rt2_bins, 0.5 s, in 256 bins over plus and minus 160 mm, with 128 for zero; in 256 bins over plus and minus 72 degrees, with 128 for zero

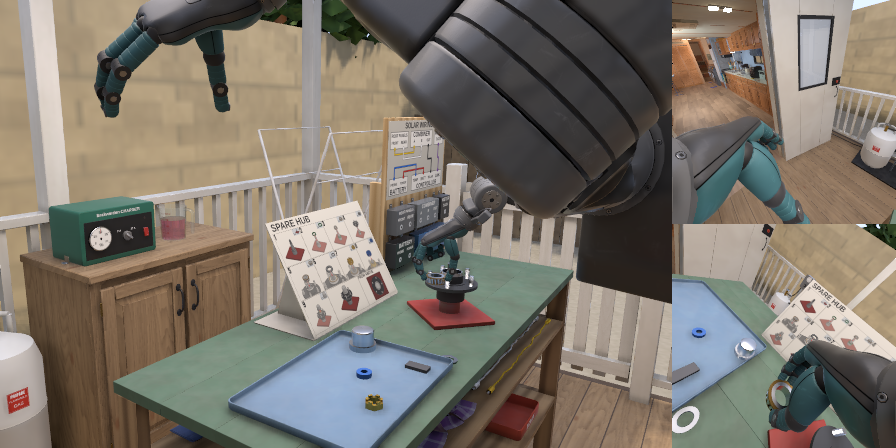R 551 -228 1032, 0 0 -100, 85 52 0, 40, tips 15 19 124, 23 73 125, 6 74 125, -10 42 56. L 336 520 1424, 48 -5 -88, -18 -98 -5, 96, tips 15 12 123, 21 -106 124, 4 -106 125, -13 -107 122. Base. Camera -222 785 1421, 73 -65 -21, -67 -75 2

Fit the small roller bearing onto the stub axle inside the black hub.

0 167 42 142 128 128 106 189 128 128 128 128 128 128 128 128 128 128 128 128 128 128 128 128 128 128 0 128 128 128 128 128 128 128 128 128 128 128 128 128 128 128
